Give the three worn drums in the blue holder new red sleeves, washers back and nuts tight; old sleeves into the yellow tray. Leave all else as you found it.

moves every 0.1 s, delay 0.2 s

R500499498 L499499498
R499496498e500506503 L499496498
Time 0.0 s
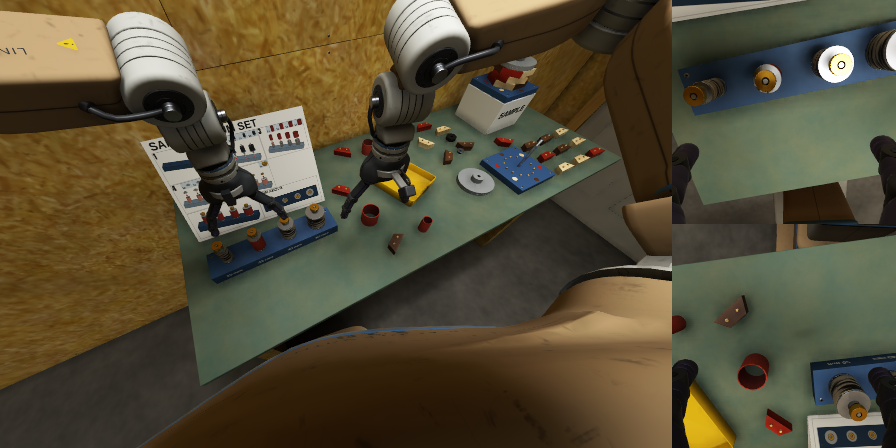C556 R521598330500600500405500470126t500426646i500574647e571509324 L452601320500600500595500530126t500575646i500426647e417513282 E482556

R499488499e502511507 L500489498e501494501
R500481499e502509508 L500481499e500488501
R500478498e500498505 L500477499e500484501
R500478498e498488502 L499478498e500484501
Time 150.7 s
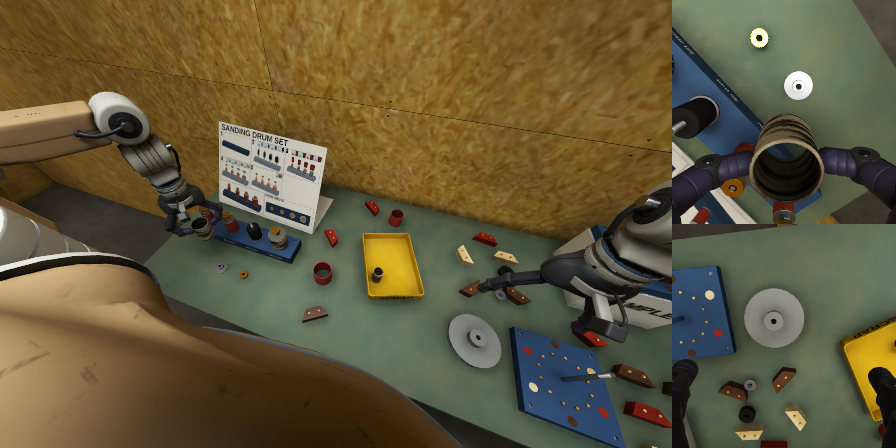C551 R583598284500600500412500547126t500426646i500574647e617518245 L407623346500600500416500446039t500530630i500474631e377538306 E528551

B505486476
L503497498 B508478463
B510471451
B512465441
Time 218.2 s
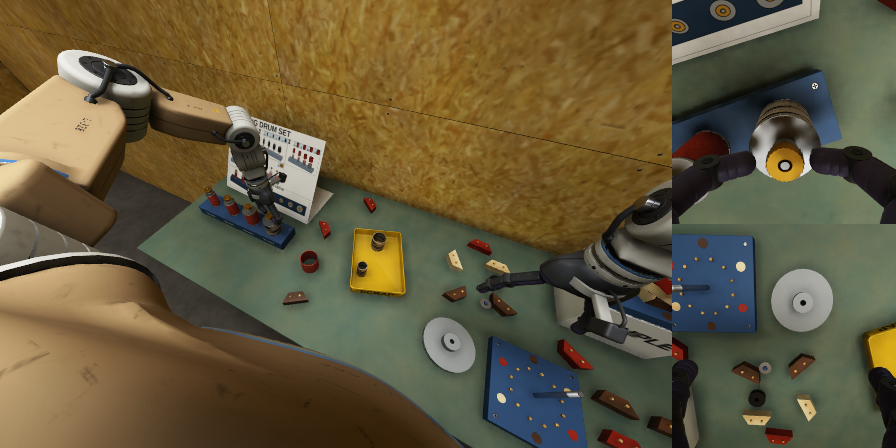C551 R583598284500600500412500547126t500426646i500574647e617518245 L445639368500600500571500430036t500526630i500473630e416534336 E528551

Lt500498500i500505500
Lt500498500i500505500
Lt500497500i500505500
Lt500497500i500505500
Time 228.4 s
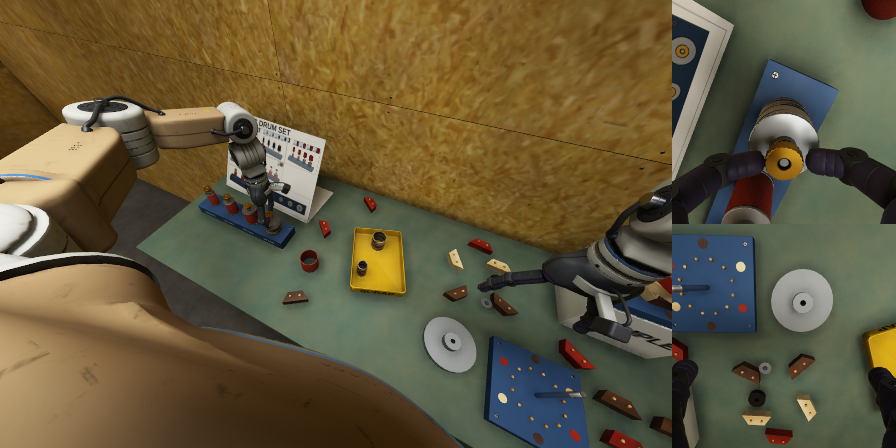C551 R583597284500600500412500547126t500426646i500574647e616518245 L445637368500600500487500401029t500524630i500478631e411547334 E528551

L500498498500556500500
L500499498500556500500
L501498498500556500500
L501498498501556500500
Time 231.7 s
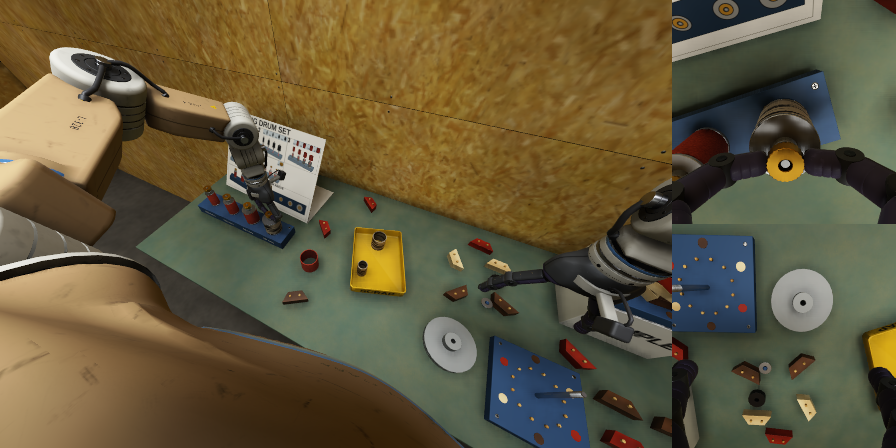C551 R583597284500600500412500547126t500426646i500574647e617517244 L446637368500600500577500436021t500520629i500482630e415534336 E528551

L500498499500444501500
L501498499500443501500
L501498498500445500500
L501498498500444500500
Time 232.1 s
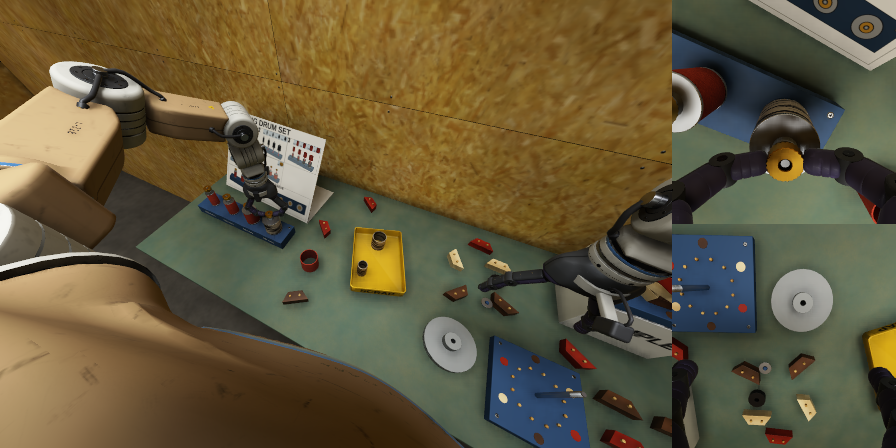C551 R583597284500600500412500547126t500426646i500574647e617517245 L445636368500600499600500509021t500520629i500483630e413537335 E528551

L500498499500444501500e503505501
L500498499500444501500
L501498499501445500500
L500498499500444500500
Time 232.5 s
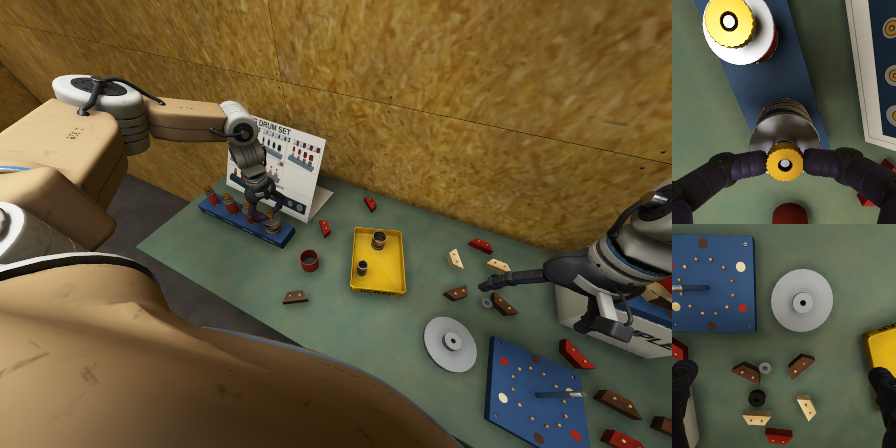C551 R583597284500600500412500547126t500426646i500574647e617517245 L446636368500600499561500580020t500520629i500482630e412540335 E528551

L500498499500444500500
L500498499500444500500
L500498498500445500500e502503501
L500498499500444500500
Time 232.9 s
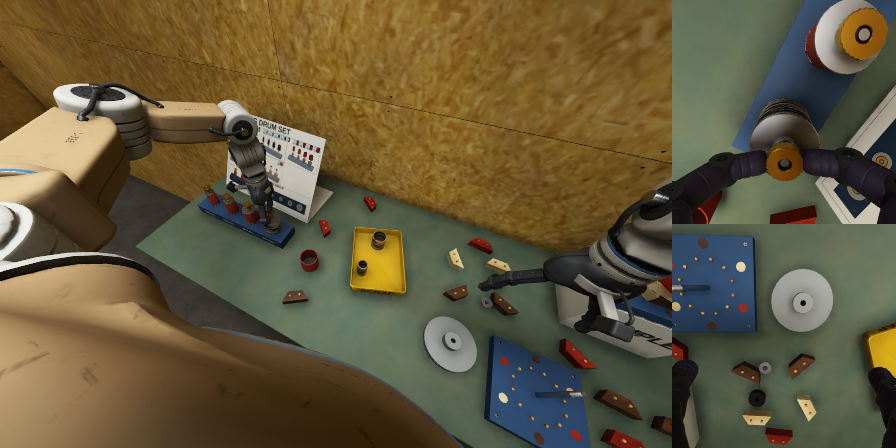C551 R583596284500600500412500547126t500426646i500574647e616517245 L446636368500600500483500598020t500520629i500482630e411543334 E528551

L500498499500443500500
L500498498500444500500
L500498498500444500500
L500498498500443500500e503501501
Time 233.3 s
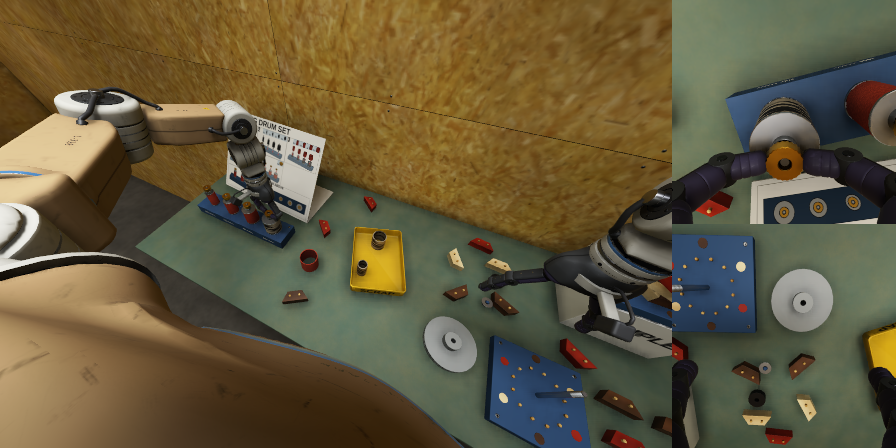C551 R583596284500600500412500547126t500426646i500574647e616517245 L446636369500600500416500554020t500520629i500482630e410544334 E528551

L500498498499445500500
L500498498500445500500e504502501
L500498498500444500500e503499501
L500498498500445500500
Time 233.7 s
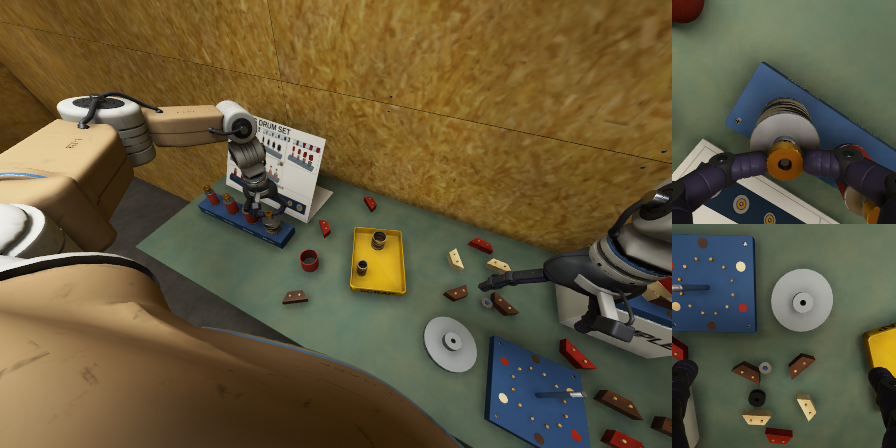C551 R583597284500600500412500547126t500426646i500574647e616517245 L446636368500600500403500475020t500520629i500482630e411546334 E528551

L500498498500444500500e504500502
L500498498500445500500
L500498498500444500500t500498499i500505498e503502501
L500498498501445500500t500501500i500500501
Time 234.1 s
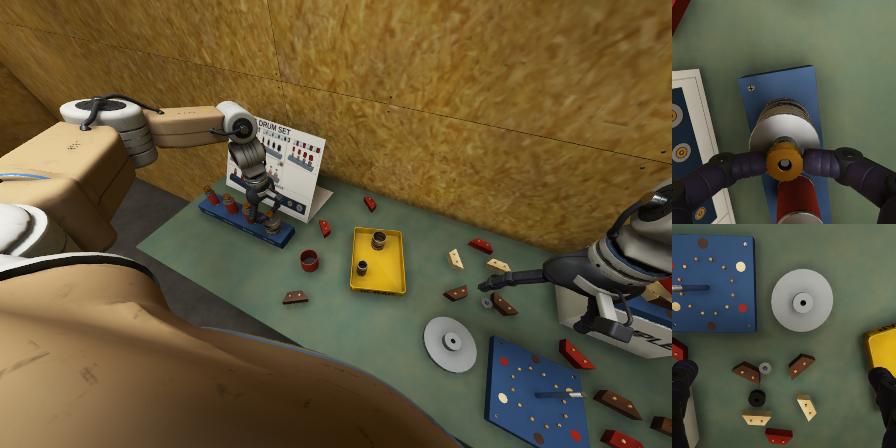C551 R583597284500600500412500547126t500426646i500574647e616517245 L446636368500600500444500417020t500520629i500482630e411546334 E528551

L500498498501474500500t500502500i500498500
L500498498500518500500t500504500i500496500
L501498498500546500500t500506500i500494499
L501498498500555500500t500504500i500494499
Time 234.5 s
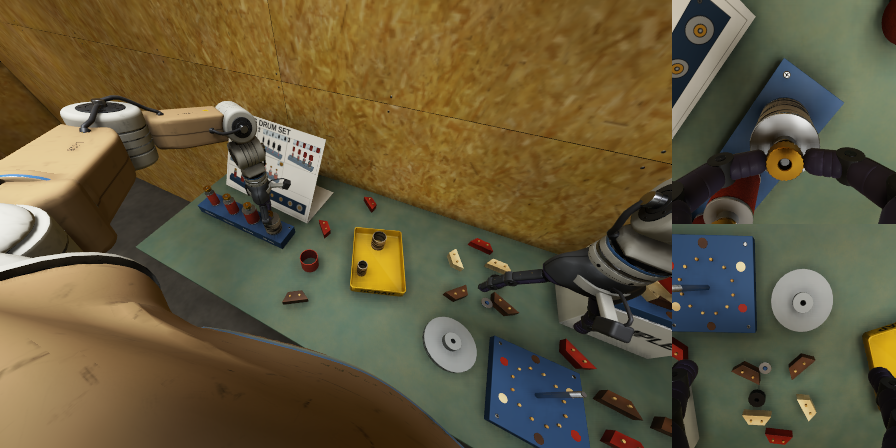C551 R583597284500600500412500547126t500426646i500574647e616517245 L445636368500600500518500402024t500521629i500481631e410547333 E528551

L500498499500556500500i500497500e505492503
L500498499500557500500
L501498498500557500500
L501499498500556500500t500499501
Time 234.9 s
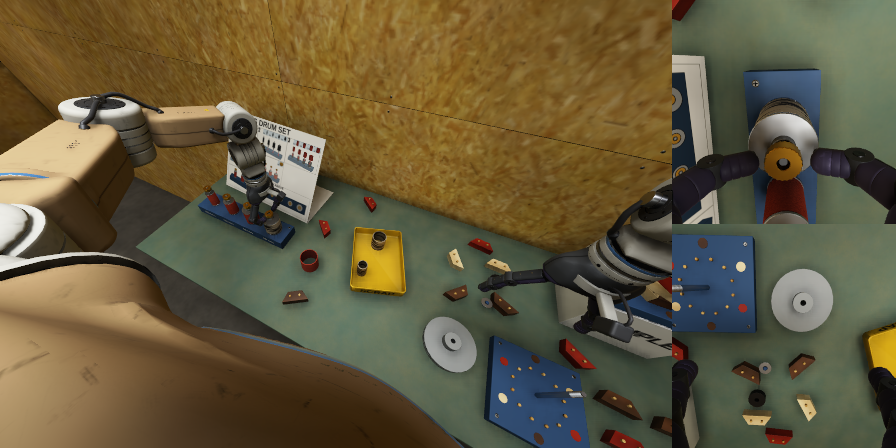C551 R583597284500600500412500547126t500426646i500574647e616517245 L445636368500600500456500410034t500526629i500475630e411545334 E528551

L500498499500556500500
L500498498500556500500
L501498498500557500500e505493502
L501498498500555500500
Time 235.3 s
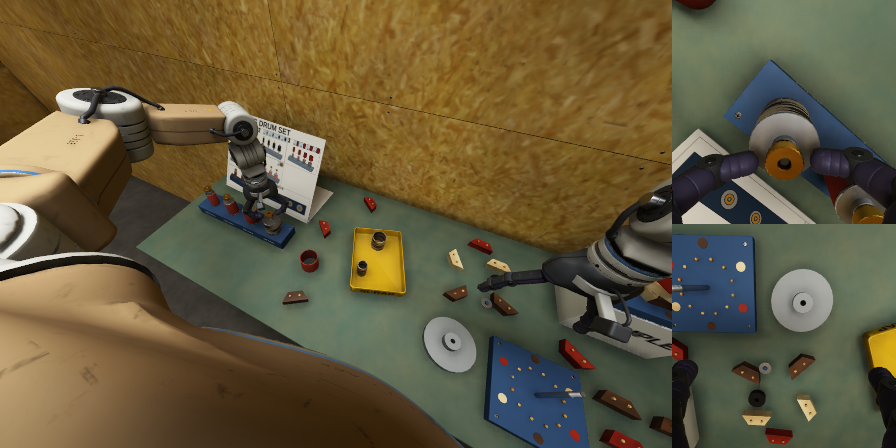C551 R583597284500600500412500547126t500426646i500574647e616518245 L445637369500600500402500482034t500526630i500475631e411543334 E528551

L500498499500555500500
L500498498500555500500
L500498498501557500500e505492503
L501498498501557500500
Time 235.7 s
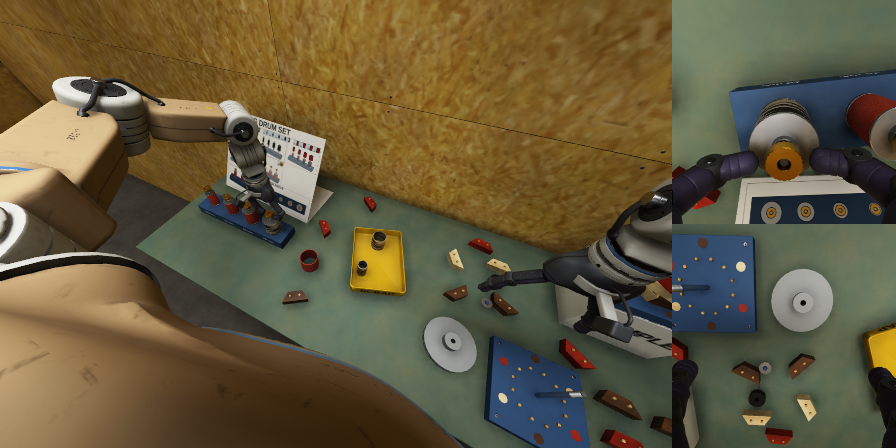C551 R583597284500600500412500547126t500426646i500574647e616517245 L446636368500600499420500560034t500525630i500475631e412540335 E528551

L500498498500556500500
L500498499500556500500
L501498499500555500500
L500498498500555500500
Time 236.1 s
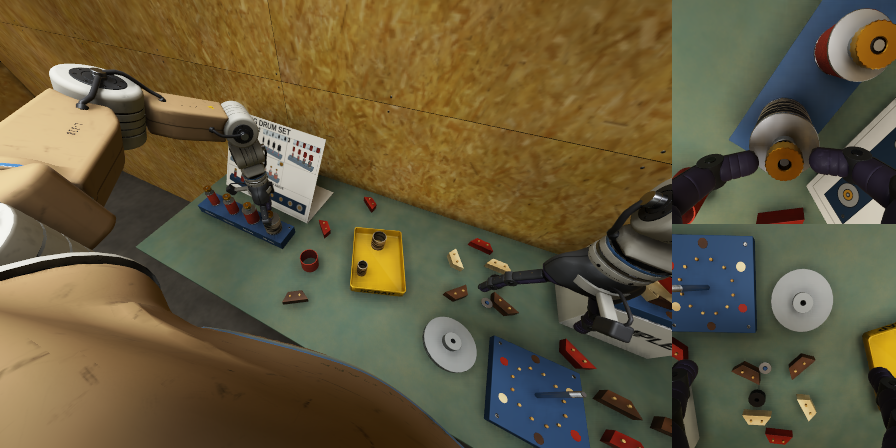C551 R583597284500600500412500547126t500426646i500574647e616517245 L446636368500600500482500598034t500525630i500475631e413537335 E528551

L500498498500556500500e504499502
L500498498500556500500
L500498498500555500500e503502501
L501498498501556500500t500499500i500501500
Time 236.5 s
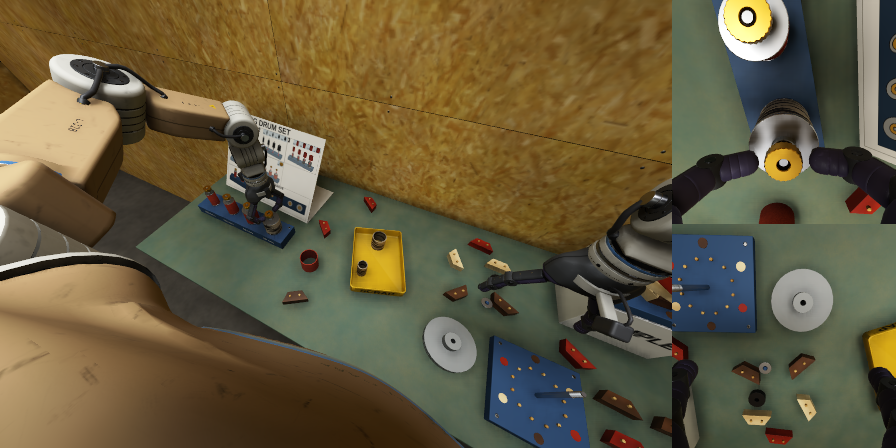C551 R583597284500600500412500547126t500426646i500574647e616517245 L445636368500600499568501573034t500525630i500475631e414535336 E528551

Re500501501 L500499498500555500500t500495500i500505500e501502500
L500498499500556500500
L500498499500542500500i500505500
L501498498500520500500t500498500i500505500
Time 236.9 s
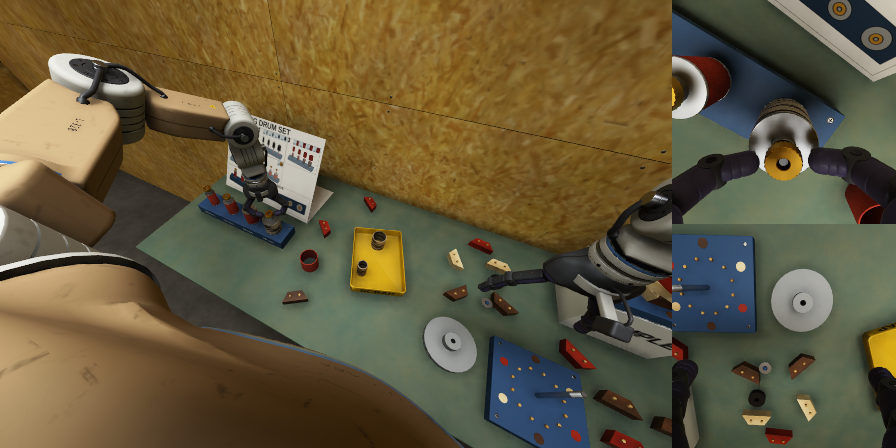C551 R583597284500600500412500547126t500426646i500574647e616517245 L446636368500600500600500501031t500524630i500476631e414535336 E528551

Lt500503500i500505500
Lt500501499i500502499
Lt500498498i500505497
L501498498500486499500t500494497i500509495
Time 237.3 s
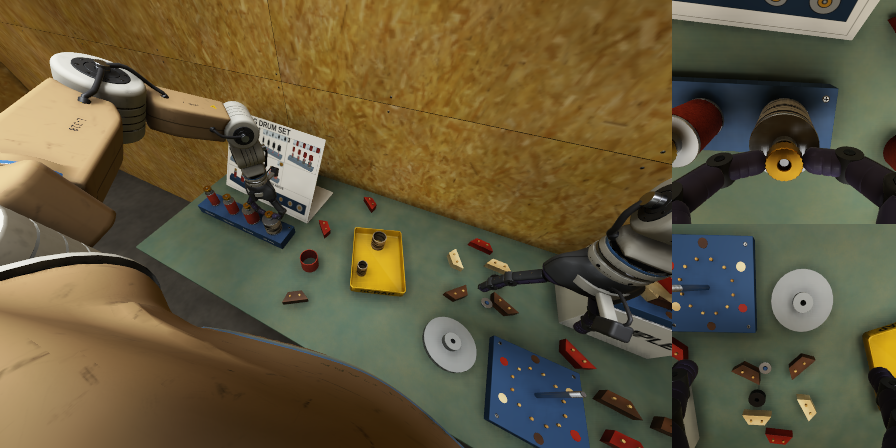C551 R583597284500600500412500547126t500426646i500574647e616518245 L445636368499600500593501463024t500521631i500481631e415535336 E528551

L501498498500466500500i500510495
L500498499500452500500t500494498i500511496
L500498498500449500500
L501498498501449500500
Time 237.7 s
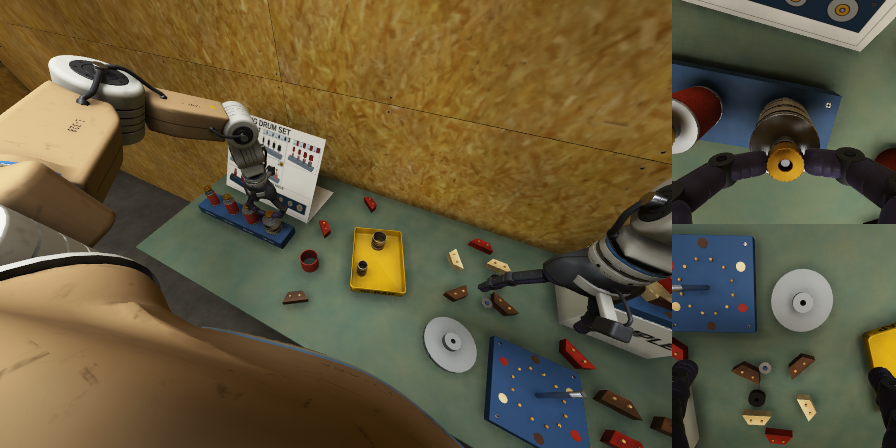C551 R583597284500600500412500547126t500426646i500574647e617518245 L446636368500600500597500477021t500520629i500482630e414536336 E528551

L501498499500448501500i500510495
L501498499500448500500
L501498499500448500500
L501498499500449500500
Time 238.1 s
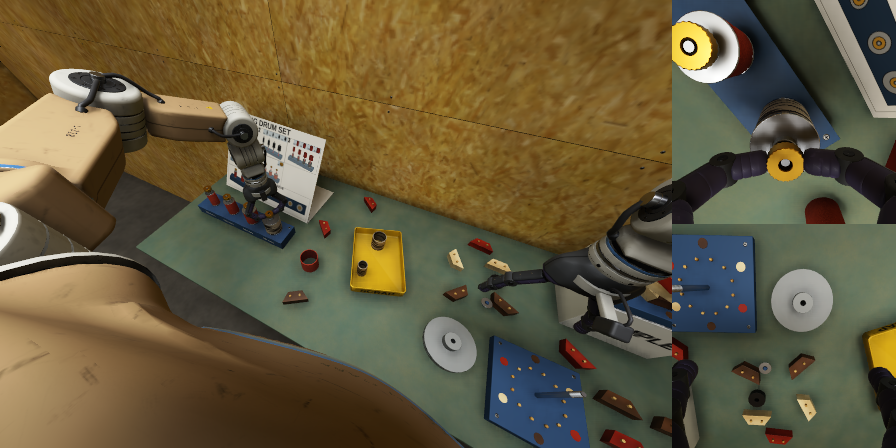C551 R583597284500600500412500547126t500426646i500574647e617518245 L446636368500600500582500557020t500520630i500483630e413539335 E528551

L500498499500449501500
L500498499500449500500
L500498499500448500500
L500498499500448500500
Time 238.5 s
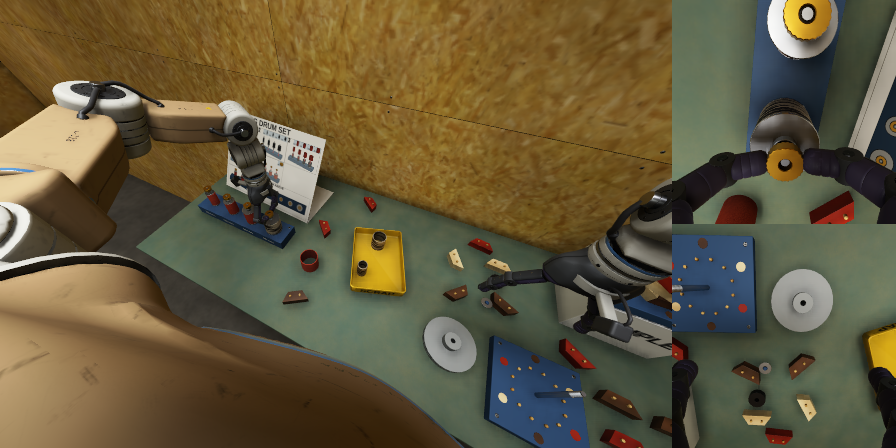C551 R583597284500600500412500547126t500426646i500574647e617518245 L446636368500600500520500598020t500520630i500483630e412542335 E528551

L500498499500448500500e503503501
L500498499500449500500
L500498498500449500500
L500499498500449500500
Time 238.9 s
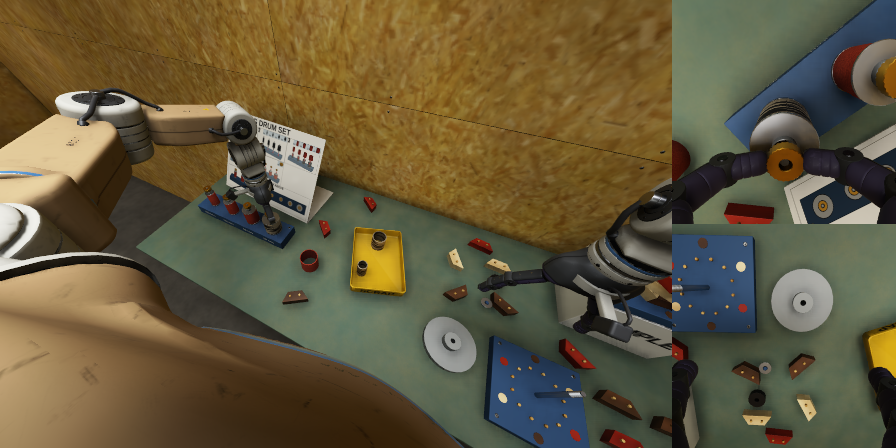C551 R583597284500600500412500547126t500426646i500574647e616518245 L446636368501600500446500584020t500520630i500483630e411544334 E528551

L500498499500449500500
L500497498499461500500
L500496498500483500500e504498503
L500495498500496500500e503493503
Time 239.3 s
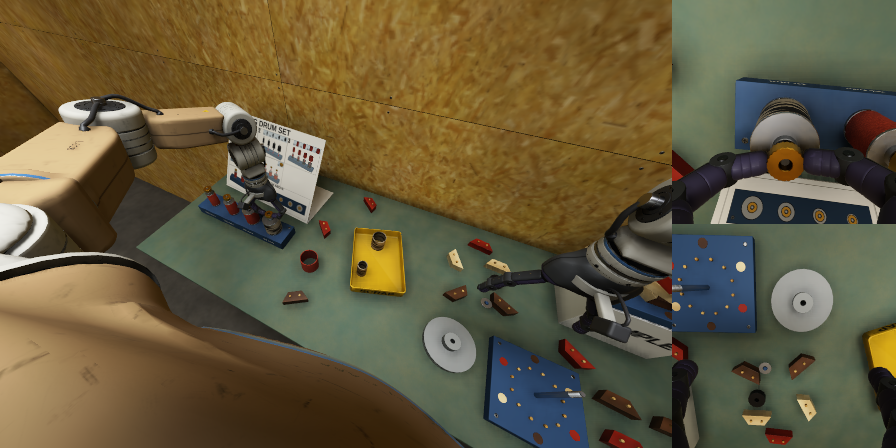C551 R583597284500600500412500547126t500426646i500574647e616518245 L446637368500600500403500523020t500520630i500483630e410547334 E528551

L500494498e502494502
L500495498e504496503
hold
hold
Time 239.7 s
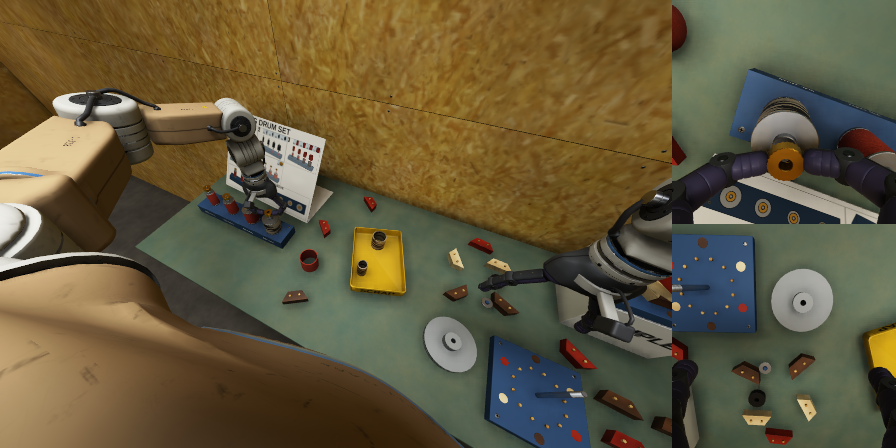C551 R583596284500600500412500547126t500426646i500574647e616517245 L446634368501600500400501508020t500520630i500483630e410544334 E528551

L500497498
L500489497
L500482495e500488502
L501483485e495484499
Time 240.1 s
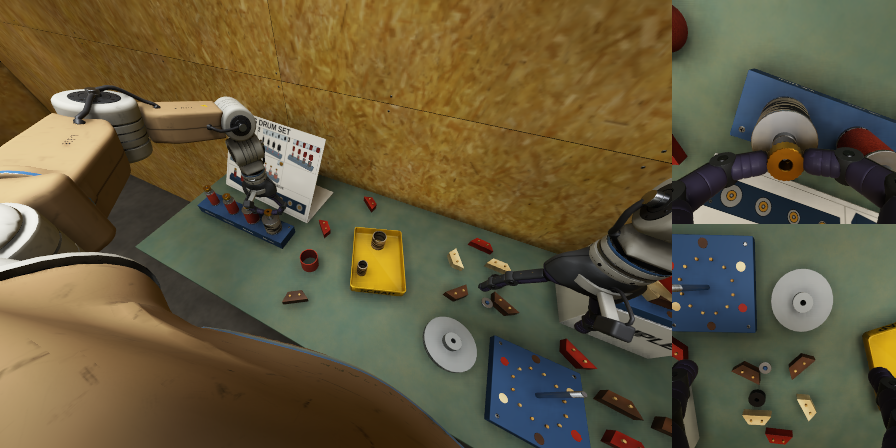C551 R583596284500600500412500547126t500426646i500574647e616517245 L446634368501600500400501508020t500520630i500483630e410544334 E528551

L503487474e491486497
L503493461e487490495
L504497452e487496495
L504500449e489501495
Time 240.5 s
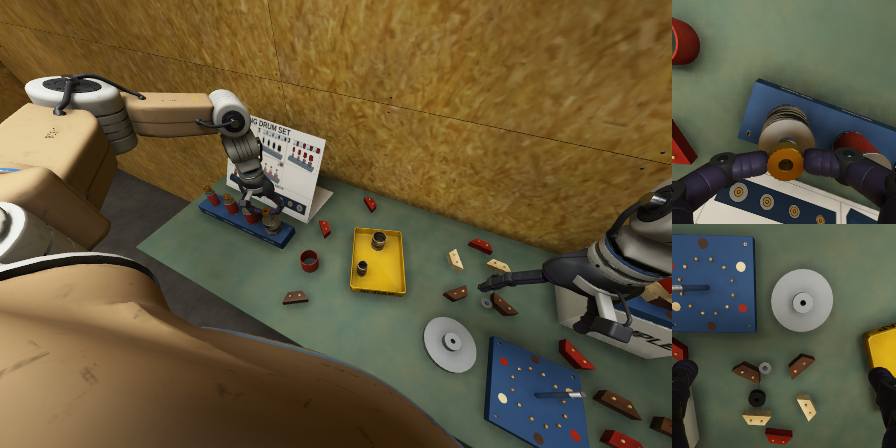C551 R583597284500600500412500547126t500426646i500574647e616518245 L446629363501600500400501508020t500520630i500483630e406539333 E528551

L504504450
L504514457
L503525469
L502537482
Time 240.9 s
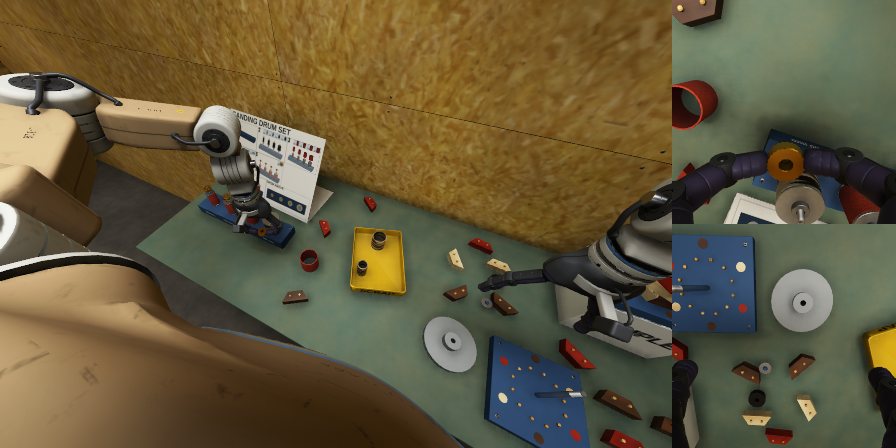C551 R583597284500600500412500547126t500426646i500574647e617518245 L447629343500600501400500508020t500520630i500483630e401538330 E528551

L501545492
L500545496500500500500
L500539498
L500530499
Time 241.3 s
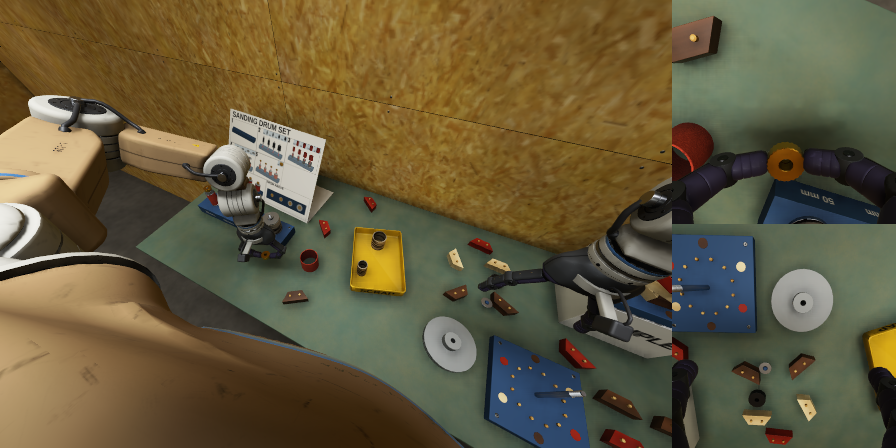C551 R583597284500600500412500547126t500426646i500574647e616518245 L448642334500600500400500508020t500520630i500483630e403546330 E528551

L500523499
L500514499
L500508499
hold
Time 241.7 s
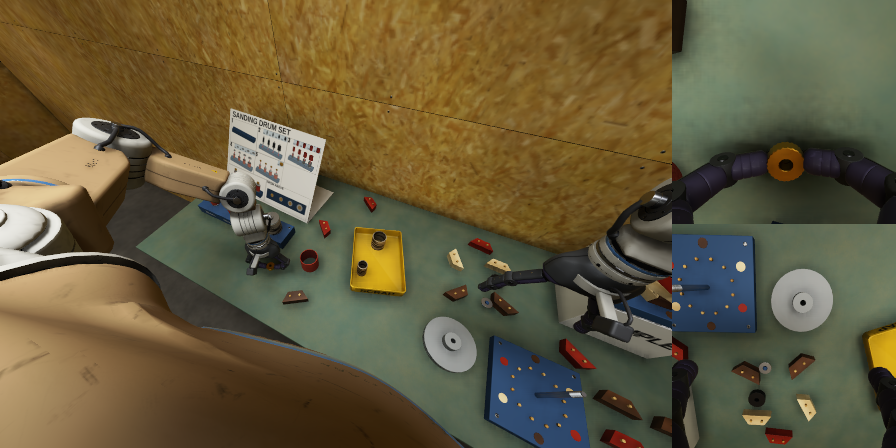C551 R583597284500600500412500547126t500426646i500574647e616517245 L448658334500600499400500508020t500520630i500483630e407554330 E528551

L500500499
hold
hold
hold
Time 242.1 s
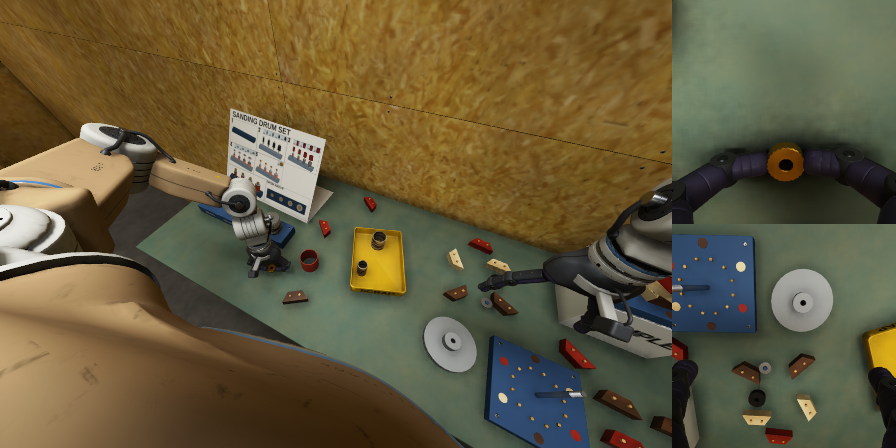C551 R583597284500600500412500547126t500426646i500574647e616517245 L448662334500600500400500508020t500520630i500483630e407556330 E528551

hold
hold
L501498499
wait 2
Lt500494496i500509496
hold
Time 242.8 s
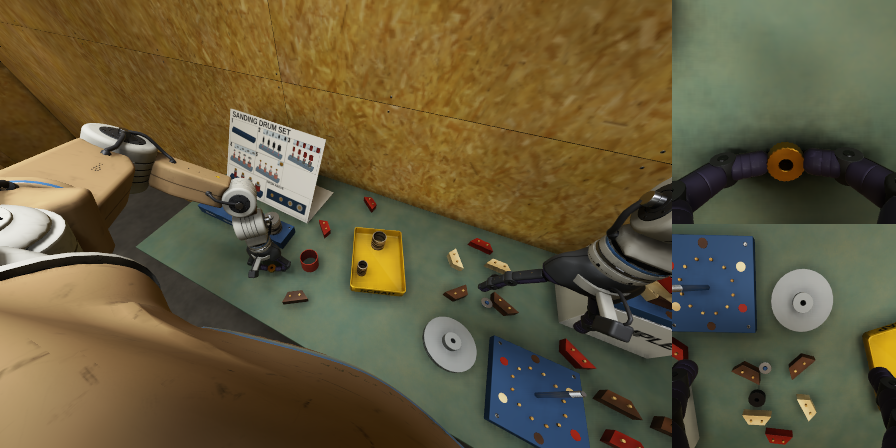C551 R583597284500600500412500547126t500426646i500574647e616518245 L448662334500600500400500508020t500520630i500483630e407556330 E528551

Lt500497498i500505498
Lt500500501i500501500
Lt500502501i500498500
Lt500504500i500496499
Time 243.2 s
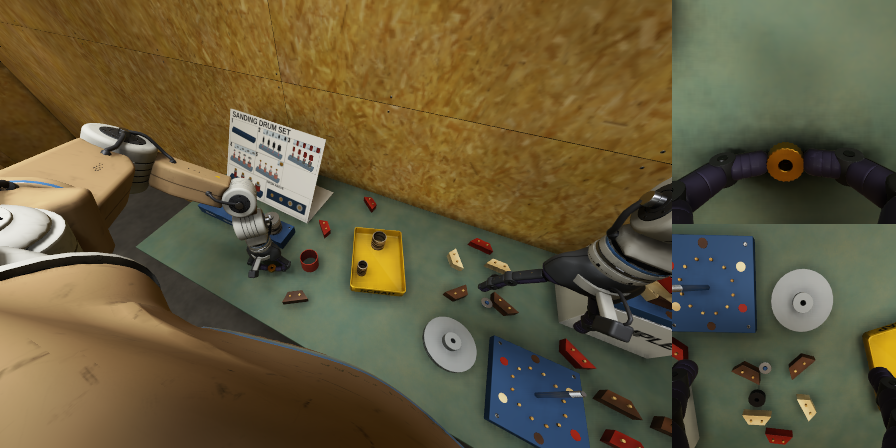C551 R583597284500600500412500547126t500426646i500574647e616518245 L448662334500600500400500508021t500520629i500483630e407556330 E528551

Lt500507501i500492500
L500499499t500506500i500493500
Lt500502500
hold
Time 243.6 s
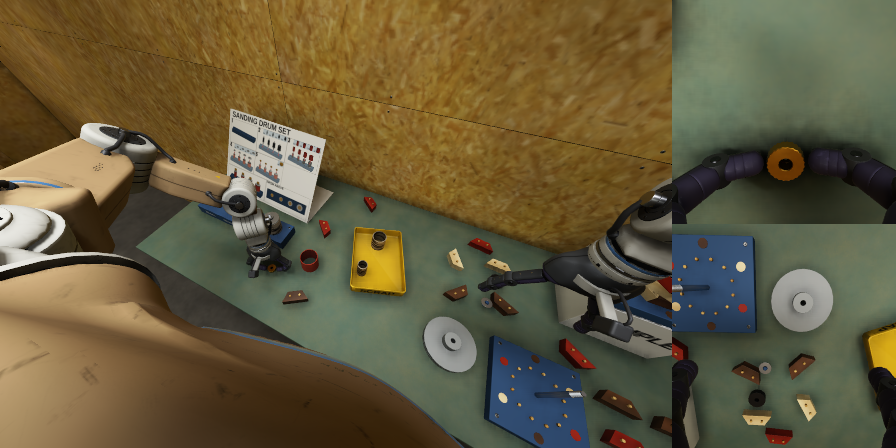C551 R583597284500600500412500547126t500426646i500574647e616518245 L448662334500600500400500508032t500526630i500477630e407556330 E528551

hold
hold
L500492499t500507502i500489506
L500482499t500510506i500489507
L500469499
